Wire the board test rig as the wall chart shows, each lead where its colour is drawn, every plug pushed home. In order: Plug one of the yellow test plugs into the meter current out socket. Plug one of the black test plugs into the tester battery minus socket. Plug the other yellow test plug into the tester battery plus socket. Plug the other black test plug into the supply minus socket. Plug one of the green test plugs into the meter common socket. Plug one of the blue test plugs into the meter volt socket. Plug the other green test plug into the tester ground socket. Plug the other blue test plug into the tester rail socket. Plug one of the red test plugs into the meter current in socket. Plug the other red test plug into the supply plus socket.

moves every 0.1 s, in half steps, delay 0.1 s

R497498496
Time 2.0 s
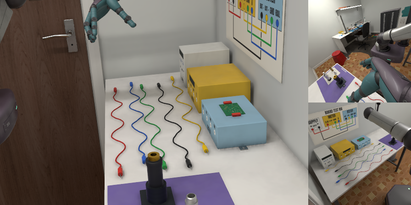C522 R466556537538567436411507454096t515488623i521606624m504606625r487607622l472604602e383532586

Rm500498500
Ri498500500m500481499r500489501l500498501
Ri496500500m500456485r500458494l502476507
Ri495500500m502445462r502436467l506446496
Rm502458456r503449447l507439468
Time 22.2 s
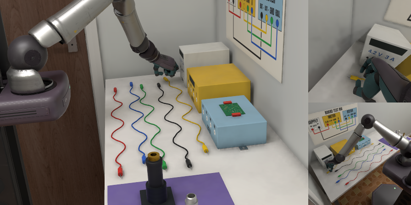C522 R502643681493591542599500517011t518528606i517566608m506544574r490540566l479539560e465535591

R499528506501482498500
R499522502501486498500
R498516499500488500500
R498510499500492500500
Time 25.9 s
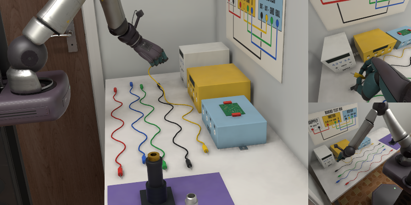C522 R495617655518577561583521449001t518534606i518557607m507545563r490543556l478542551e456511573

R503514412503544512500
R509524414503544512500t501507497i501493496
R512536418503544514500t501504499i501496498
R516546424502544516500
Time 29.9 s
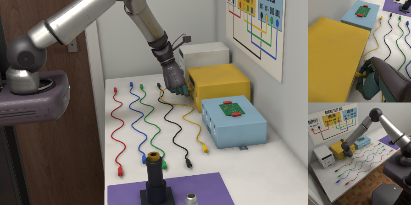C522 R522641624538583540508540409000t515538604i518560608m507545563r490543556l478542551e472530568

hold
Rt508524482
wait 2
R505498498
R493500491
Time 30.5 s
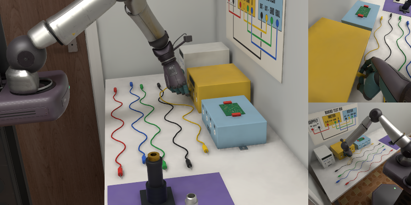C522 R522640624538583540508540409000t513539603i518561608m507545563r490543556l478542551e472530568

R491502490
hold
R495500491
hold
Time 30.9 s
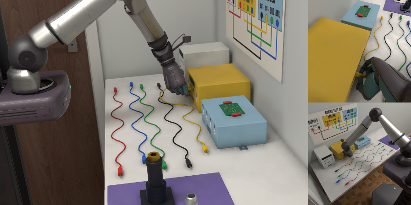C522 R522641624539583541509541409000t515538604i518560608m507545563r490543556l478542551e472529567

hold
Ri507471478
Rt505518488i505478485m500500502r500499502l500499501
Rt503503497i501493495m500499506r500499503l501499503
Rt502492503i499505500m500497509r500498508l501498507
Rt502490503i499508500m500499508r500498507l500499505
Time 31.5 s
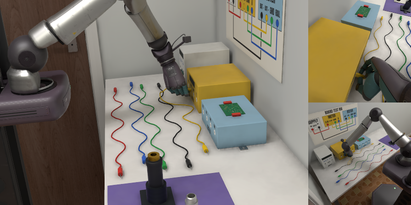C522 R522641623538583541509540409000t516536605i518559607m507544567r490542558l478541553e472529567

Rt502490504i499509501m500499504l500499503
Rt501495500i500504500m500501503r500499503l500500502
Rt500500499
R496498498i500499500
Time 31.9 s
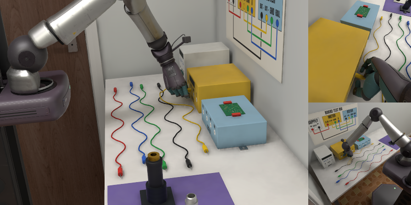C522 R521641623538583540509540409013t518526608i518567608m507543573r490540565l478539558e472529567

R488498497l500500501
R477498497
R469500495
R467500496l501500501
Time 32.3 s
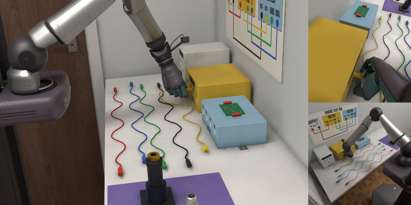C522 R519641622538583540509540409012t517528607i517567608m507543574r490540566l478539559e471528567

R476500496
hold
Rl500499501
hold
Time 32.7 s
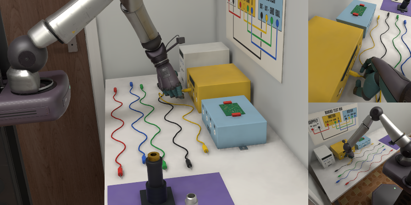C522 R516641622538583541509540409012t517528607i517567608m507543574r490540566l479539560e471527567

hold
hold
R493490495500502500500t499490501i499510500
R490480489501506498500t498483508i498520512l500500499
R481464479499512497500t498480515i498521517
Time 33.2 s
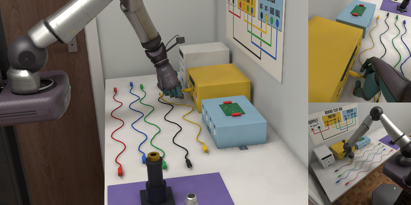C522 R515640622539583540508540409019t517523608i517572608m507543574r490540566l479539560e470527567

R472452468496518494500t500484515i499514514
R467444455493528491500t502491509
R463444445492536488500t500497503
R464448437490542487500t500499501
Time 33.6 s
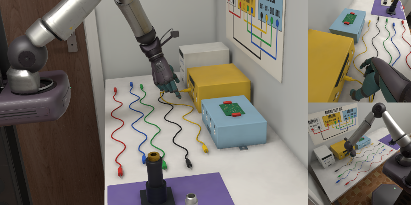C522 R511633616546582533499538408048t517504624i515590625m507543574r490540566l479539559e466521566

R467452429489544486500
R470456424488546488500t499499500
R474460419487546490500
R476464414486546492500
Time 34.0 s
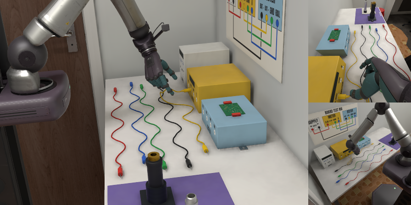C522 R507625604559580515478533408048t516503624i515590625m507543574r490540566l479539559e460514566

R483468410485546494500
R487470405485546495500
R490474402486546498500
R494478399487548501500
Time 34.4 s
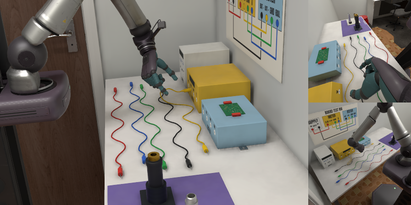C522 R504619588562578492455527415048t515503624i515590625m507543574r490540566l479539559e457510563

R497482396488548503500
R502490394489548506500
R509494393492548508500
R514502393493546510500
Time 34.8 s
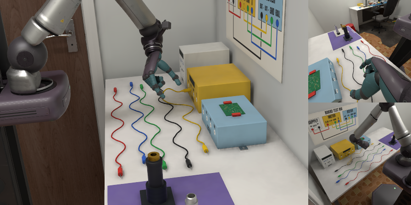C522 R504617570555578470433520429048t515503624i515590625m507543574r490540566l479539559e457509559

R518506392497546512500
R524512395501546513500
R529518397503546514500
R534524401506546516500
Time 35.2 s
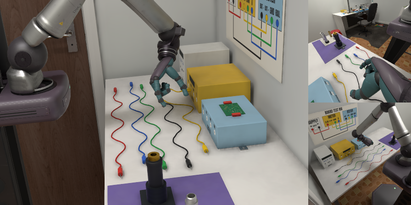C522 R507618551539581456415514450048t515503624i515590625m507543574r490540566l479539559e461512552

R539532406508544517500
R542538414511544516500
R544544423513544514500
R539548436514542513500
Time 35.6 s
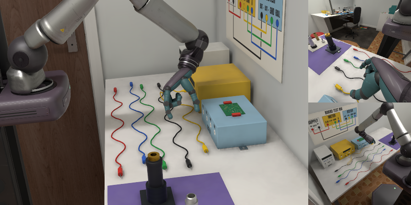C522 R512623538521585452404507471048t515503624i515590625m507543574r490540566l479539559e468521543

R530550450514538513500
R518542464511530509500
R509530480508522506500
R502516490506514502500
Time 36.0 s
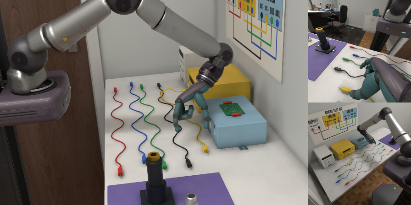C522 R517631528503590456400501495048t515503624i515590625m507543574r490540566l479539559e475534537

hold
hold
R498500499
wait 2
R500508491500494500500
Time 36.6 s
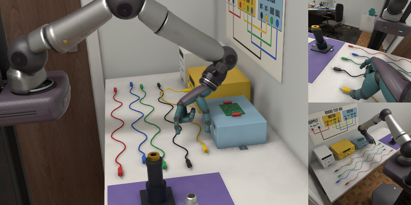C522 R518634527500591458400500501048t515503624i515590625m507543574r490540566l479539559e476537535

R501520483500490500500
R503532473500486500500
R505538469500484500500
R502540475500486500500
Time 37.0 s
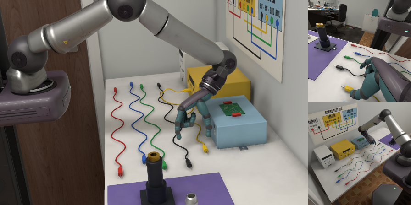C522 R518637524502591458400500495048t515503624i515590625m507543574r490540566l479539559e477539534

R499538482500490500500
R493532491
R485524494
R476514496
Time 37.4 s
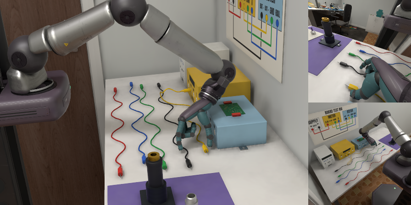C522 R518644521504591458401500490048t515503624i515590625m507543574r490540566l479539559e478542533

R467506496
R460500496
R458498497
R460496496
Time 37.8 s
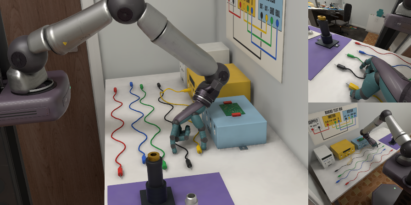C522 R513645521504591458401500489048t515503624i515590625m507543574r490540566l479539559e477540532

R465492496
R475486498
R487480499
R496482500
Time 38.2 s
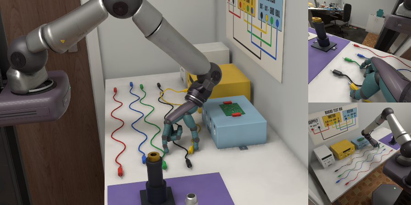C522 R508644520504591458401500489048t515503624i515590625m507543574r490540566l479539559e475536531

hold
hold
hold
R498494499499500497500t500502499i500497496
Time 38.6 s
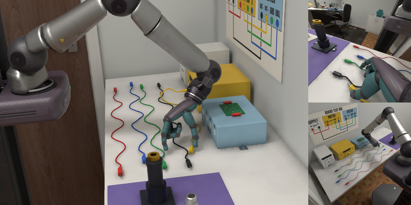C522 R508642520504591458401500490048t515503624i515590625m507543574r490540566l479539559e474534531

R498488499498500495500t501508493i501488482
R500476500498500490500t501512484
R501466503498500488500t500510484i501491488
R505460509498500484500t500509489i501491497
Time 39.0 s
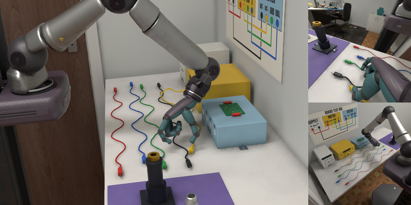C522 R508640520507590457401503490031t516514614i516578609m507543574r490540566l479539559e473532531

R510458517497500481500t501510496i501489500
R519466526499500478500t501508499i501495500
R525476533499500478500
R529494530503500477500t500504498i501493497m500500499r500501499l500501499
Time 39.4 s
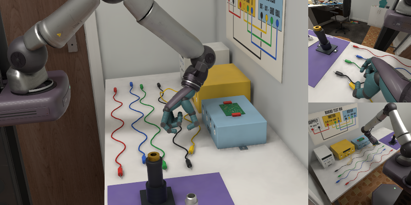C522 R511633523517588456402514489016t517524607i517568608m507543574r490540566l479539559e469526532

R529508523506500476500t500499500i500497500m499500500r500501500l500501500
R524520510508498477500t500502500
R518524499508498477500t501505499i501496499
R509522493505498483500t502516494i503486493m500500497r500500497l500500498
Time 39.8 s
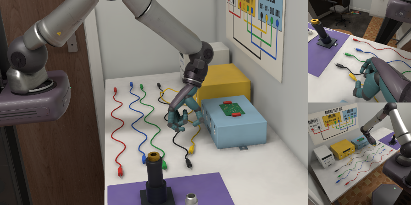C522 R515634527528587458404526490014t517525607i518565608m506543574r490541566l478540559e468524533

R505516493506500487500t500501500i499501500m500500501r500499500l500499500
hold
Rr500500502
Ri499504501
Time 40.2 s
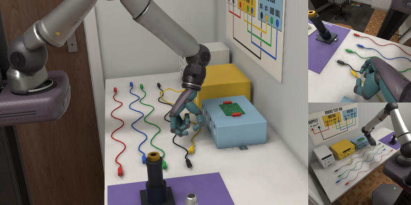C522 R517637526535585461406534490006t517531605i518562606m506543574r490540565l478539559e467523531

hold
hold
R492488492498500499500
R485478480494502499500
R473466456492502499500
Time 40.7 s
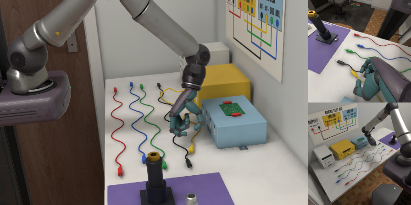C522 R517637526535585461407534490011t517528606i517566608m506543575r490540566l478539559e467523531

R466466433492504499500
R471488420498502499500
R480512420502500501500
R494528439506498501500
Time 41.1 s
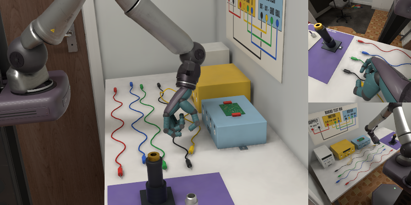C522 R512633515535584458407535490011t517528606i517566608m506543575r490540566l478539559e462518529

R500530461506498501500
R503520482
hold
hold
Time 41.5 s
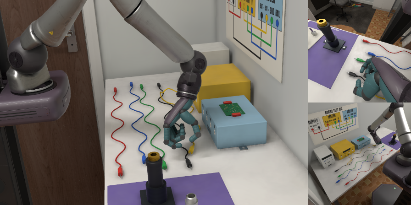C522 R513637508535585461407534491011t517528606i517566608m506543575r490540566l478539559e462521524

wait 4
R497500501
hold
hold
R497506497501500507500
R498514490501498513500
R499526482499498523500
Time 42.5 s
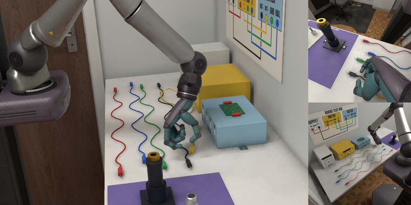C522 R512638508535585461406534491011t517528606i517566608m506543575r490540566l478539559e463521523

R500534474496498529500
R500538474496500533500
R500538476496500533500
R498534484496500529500
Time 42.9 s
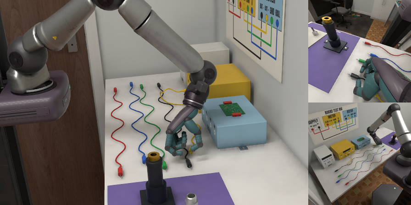C522 R512643505521589460402519490011t517528606i517566608m506543575r490540566l478539559e468530522

R498530490497498523500
R499522497497498516500
R498516499497498512500
R498510499499500508500
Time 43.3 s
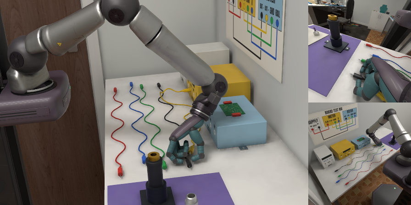C522 R512648503509591459401505489011t517528606i517566608m506543575r490540566l478539559e474540523

hold
R498502499
hold
Rt500499501
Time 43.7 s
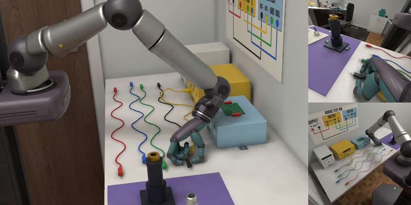C522 R512650503505591458401500489011t517528606i517566607m506543575r490540566l478539559e475542523

hold
Rt500504501i500495501
hold
Rt500504500i501495500
Ri501495500
Rt500502500i501495500
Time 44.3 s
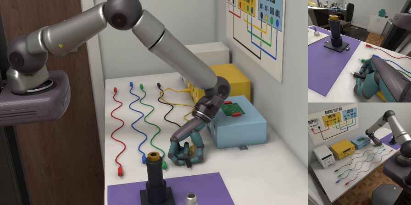C522 R512650502505591458401500489005t518532606i518562608m506543575r490540566l478539559e475542523

Rt499498500i500495500
Rt500499500i500499499
Rt500503498i500496497m500500498r500500498l501501499
Rt501508497i501493496m501500497r500500497l501501497
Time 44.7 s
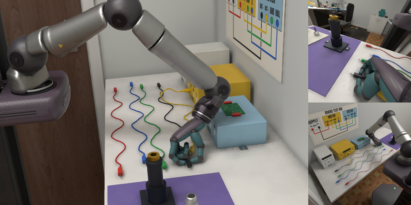C522 R512650502504591458401500489004t518532606i518558608m506543575r490540566l478539559e475542523

Rt501509496i502492496
R498496499499498497500t501509496i502491496m500500497r500500497l501500497
R498488499497492497500m500500497r500500497
R497472501494484493500t500506498i500494498m500500497l500500498
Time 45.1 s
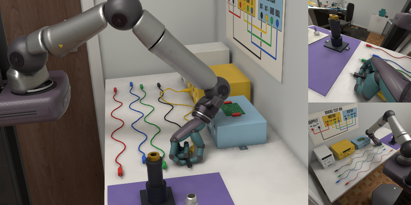C522 R512650502505591458401500488001t518534605i519557607m506543571r490540562l479540556e475542523

R496452505491474492500t500503499i500496499m500500497r500500497l500500498
R492434514488468488500m500500497l500500498
R488424523487462486500m500500497r500501497l500501498
R485420535487460484500m500500497l500501498
